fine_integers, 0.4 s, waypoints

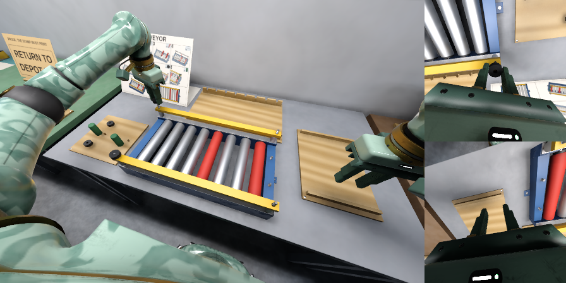R 399 -243 157, 1 -1 -100, 0 100 -1, 33. L 559 368 139, 0 1 -100, 35 94 1, 28. Base. Head 17 52. Camera 178 22 466, 59 18 -78, 30 -95 0
39940,-24318,15673,60,31334,-83,3337,55860,36823,13917,5525,30918,192,2775,0,0,0,3017,9020

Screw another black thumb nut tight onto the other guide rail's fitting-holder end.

39906,-24338,15655,-88,31323,-88,3337,55886,36815,12878,5534,30907,196,15,-18,4,-9,2999,9025
